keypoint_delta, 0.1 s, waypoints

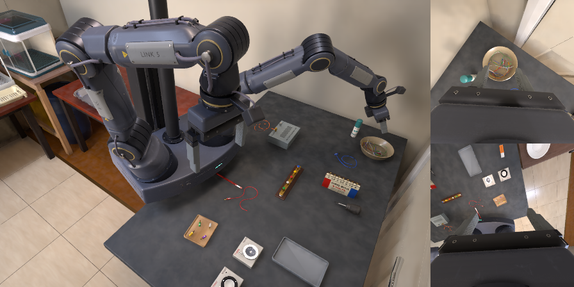R 10 396 411, 0 100 0, -77 0 -64, 110. L 697 717 912, 50 86 1, -8 6 -100, 58. Base. Camera 882, 1 67 74, 100 -1 0

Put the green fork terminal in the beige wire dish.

R499500500501500499501500499 L500497500497502496500501505 B501501500
